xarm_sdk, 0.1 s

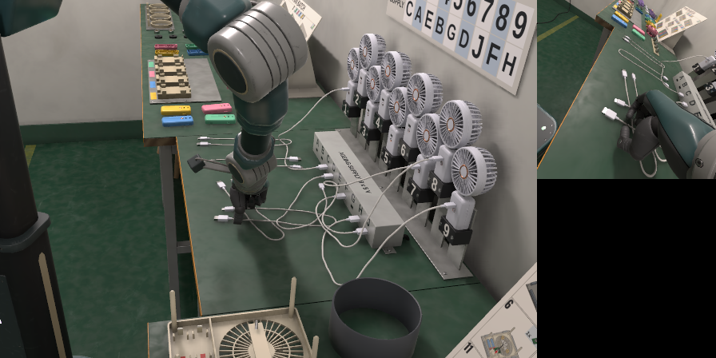R 180 -353 815, -1 7 -100, 98 20 0, 6, tips 18 32 107, 18 62 108, 6 43 74, -10 41 66, -21 39 60. Base. Camera -738 -602 1470, 85 17 -51, 22 -97 4
arm.set_servo_cartesian([180.1, -352.9, 814.6, -179.9, -4.1, 101.3])
arm.set_gripper_position(53)
arm.move_thumb(17.6, 31.7, 106.5)
arm.move_index(17.8, 62.2, 107.7)
arm.move_middle(6.5, 43.1, 74.0)
arm.move_ring(-9.9, 40.5, 66.2)
arm.move_little(-21.2, 39.2, 59.7)
base.move(0.0, 0.0, 0.0)

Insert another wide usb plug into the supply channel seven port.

arm.set_servo_cartesian([179.8, -350.6, 814.3, -180.0, -4.1, 101.8])
arm.move_thumb(17.0, 31.8, 106.4)
arm.move_index(17.6, 62.3, 107.7)
arm.move_middle(6.7, 43.2, 73.2)
arm.move_ring(-10.0, 40.6, 65.9)
arm.move_little(-21.3, 39.3, 59.2)
base.move(0.1, -0.1, 0.0)
